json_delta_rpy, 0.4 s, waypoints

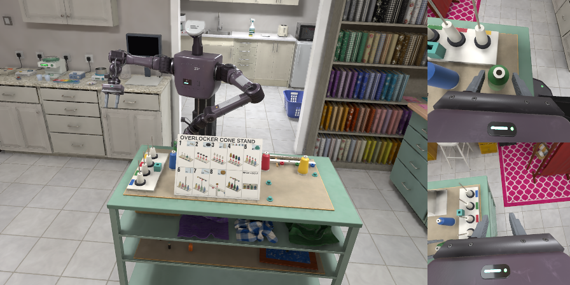R 605 -292 1159, 55 15 -82, 26 -97 0, 46. L 412 22 899, 17 -65 -74, -97 -26 0, 61. Base. Camera 1969 773 1808, -84 -28 -46, -33 94 4

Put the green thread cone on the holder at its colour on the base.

{"right": {"position": {"x": 0.1, "y": 0.1, "z": 0.0}}, "left": {"position": {"x": 0.1, "y": -0.8, "z": -1.2}, "rotation": {"roll": 0.0, "pitch": -0.1, "yaw": 0.0}, "grip": 0.37}}
